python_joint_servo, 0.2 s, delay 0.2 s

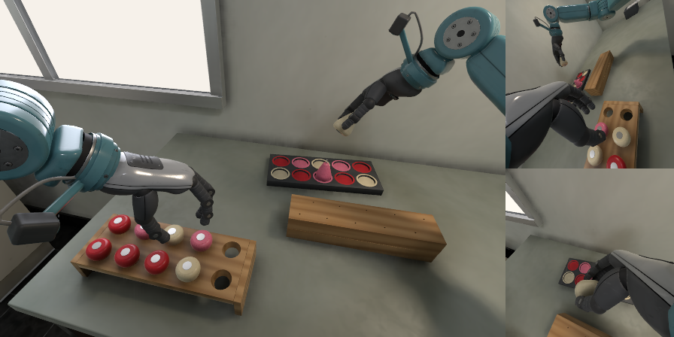R joints 84 62 -42 87 88 -88 68, 579 -341 204, -4 72 -70, 80 -40 -45, 33, tips 15 22 124, 21 69 125, 4 70 125. L joints 87 31 -58 116 84 -76 10, 441 12 156, -2 -9 -100, -31 95 -8, 45, tips 15 -16 125, 24 -76 126, 7 -77 125. Torso joints 215. Base. Head -16 38. Camera 191 -24 441, 76 -22 -61, -28 -96 0
right.servo_j([1.464, 1.074, -0.738, 1.513, 1.539, -1.534, 1.192])
right.gripper.move(0.033)
right.move_thumb(0.015, 0.022, 0.124)
right.move_index(0.021, 0.069, 0.125)
right.move_middle(0.004, 0.070, 0.125)
left.servo_j([1.516, 0.537, -1.015, 2.026, 1.470, -1.320, 0.167])
left.gripper.move(0.045)
left.move_thumb(0.015, -0.016, 0.125)
left.move_index(0.024, -0.076, 0.126)
left.move_middle(0.007, -0.077, 0.125)
torso.move(0.215)
base.move(0.000, 0.000, 0.000)
head.move(-0.281, 0.662)

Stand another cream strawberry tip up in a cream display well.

right.servo_j([1.504, 1.090, -0.811, 1.568, 1.333, -1.582, 1.075])
right.gripper.move(0.017)
right.move_thumb(0.016, 0.033, 0.122)
right.move_index(0.021, 0.062, 0.123)
right.move_middle(0.004, 0.065, 0.124)
left.servo_j([1.490, 0.548, -1.077, 2.097, 1.395, -1.343, 0.171])
left.move_index(0.024, -0.077, 0.126)
left.move_middle(0.006, -0.077, 0.125)
head.move(-0.283, 0.660)
